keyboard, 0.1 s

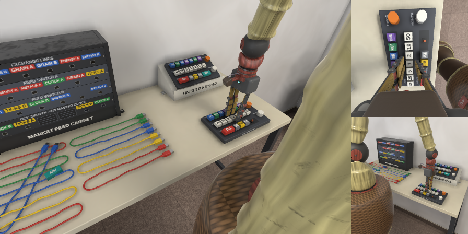R 252 512 632, -1 100 0, 51 0 -86, 32. Base. Camera 570, 2 65 76, 100 -3 0

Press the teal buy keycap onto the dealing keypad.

> a13 r8 s6
